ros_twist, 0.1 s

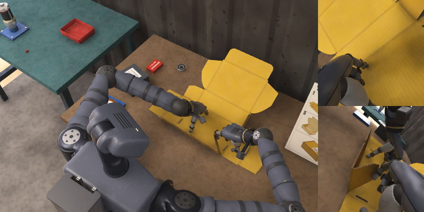R 490 -139 38, 3 24 -97, 11 96 24, 42, tips 15 8 117, 14 85 118, 7 44 74, -10 40 66, -21 39 59. L 548 22 13, 0 -1 -100, -100 9 0, 70, tips 15 10 124, 15 -105 124, 7 -43 74, -9 -40 66, -21 -39 59. Base. Camera -309 -531 1370, 47 43 -77, 58 -81 -9

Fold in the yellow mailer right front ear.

right_twist: {linear: {x: -0.086, y: 0.055, z: -0.011}, angular: {x: 0.03, y: 0.03, z: 0.01}}
right_gripper: {position: 0.042}
right_thumb: {thumb_x: 0.000, thumb_y: 0.000, thumb_z: 0.000}
right_index: {index_x: 0.000, index_y: 0.000, index_z: 0.000}
right_middle: {middle_x: 0.000, middle_y: 0.000, middle_z: 0.000}
right_ring: {ring_x: 0.000, ring_y: 0.000, ring_z: 0.000}
right_little: {little_x: 0.000, little_y: 0.000, little_z: 0.000}
left_twist: {linear: {x: 0.000, y: 0.000, z: 0.000}, angular: {x: 0.00, y: 0.00, z: 0.00}}
left_gripper: {position: 0.054}
left_thumb: {thumb_x: 0.002, thumb_y: -0.013, thumb_z: -0.002}
left_index: {index_x: 0.000, index_y: 0.000, index_z: 0.000}
left_middle: {middle_x: 0.000, middle_y: 0.000, middle_z: 0.000}
left_ring: {ring_x: 0.000, ring_y: 0.000, ring_z: 0.000}
left_little: {little_x: 0.000, little_y: 0.000, little_z: 0.000}
cmd_vel: {linear: {x: 0.000, y: 0.000}, angular: {z: 0.00}}
